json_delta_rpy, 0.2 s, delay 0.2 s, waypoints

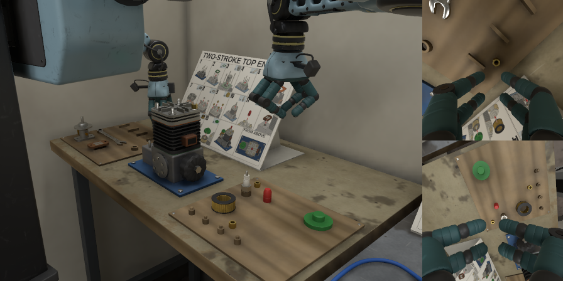R 382 -233 195, 0 1 -100, -87 50 0, 14, tips 19 -15 109, 19 15 109, -19 15 109, -19 -15 109. L 546 272 56, 2 -5 -100, 87 49 -1, 22, tips 19 19 130, 19 -19 131, -19 -19 131, -19 19 131. Base. Camera -278 -561 412, 74 57 -34, 61 -79 0

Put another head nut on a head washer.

{"right": {"position": {"x": -0.2, "y": -1.2, "z": -0.2}, "rotation": {"roll": 0.2, "pitch": 0.2, "yaw": -0.8}, "thumb": {"thumb_x": 0.0, "thumb_y": -0.1, "thumb_z": -0.1}, "index": {"index_x": 0.0, "index_y": -0.1, "index_z": 0.1}, "middle": {"middle_x": 0.0, "middle_y": -0.8, "middle_z": -0.4}, "ring": {"ring_x": 0.0, "ring_y": -0.1, "ring_z": -0.8}}, "left": {"position": {"x": 2.8, "y": 5.8, "z": -4.1}, "rotation": {"roll": 0.3, "pitch": -0.4, "yaw": -0.3}, "index": {"index_x": 0.0, "index_y": 0.2, "index_z": 0.0}, "middle": {"middle_x": 0.0, "middle_y": -0.1, "middle_z": -0.1}, "ring": {"ring_x": 0.0, "ring_y": 0.1, "ring_z": -0.1}}, "base": {"forward": 0.5, "left": -0.2, "turn_left": 0.0}}
